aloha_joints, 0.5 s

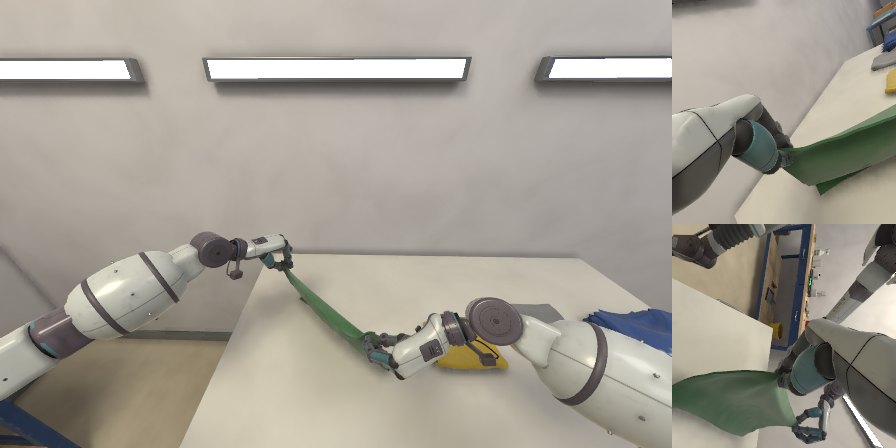R joints 42 64 -43 129 107 -45 -117, 494 -95 1008, 59 57 -58, -69 72 0, 0, tips 18 49 153, 31 61 154, 7 65 155. L joints 64 53 -53 102 76 -35 -11, 766 168 1024, 29 -29 -91, -63 65 -41, 0, tips 22 -46 154, 31 -62 155, 6 -61 153. Torso joints 524. Base. Head 0 30. Camera 173 0 1524, 87 0 -50, 0 -100 0
[1.121, 0.931, -0.916, 1.783, 1.334, -0.616, -0.192, 0.00, 0.022, -0.046, 0.154, 0.031, -0.062, 0.155, 0.006, -0.061, 0.153, 0.736, 1.116, -0.748, 2.257, 1.860, -0.784, -2.050, 0.00, 0.018, 0.049, 0.153, 0.031, 0.061, 0.154, 0.007, 0.065, 0.155, 0.524, 0.000, 0.000, 0.000, 0.001, 0.522]

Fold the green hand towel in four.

[1.033, 1.018, -0.932, 1.814, 1.400, -0.523, -0.277, 0.00, 0.026, -0.084, 0.136, 0.028, -0.037, 0.142, 0.007, -0.052, 0.148, 0.676, 1.071, -0.823, 2.295, 1.698, -0.712, -1.996, 0.00, 0.026, 0.087, 0.136, 0.028, 0.038, 0.143, 0.006, 0.053, 0.148, 0.525, 0.000, 0.000, 0.000, 0.001, 0.524]
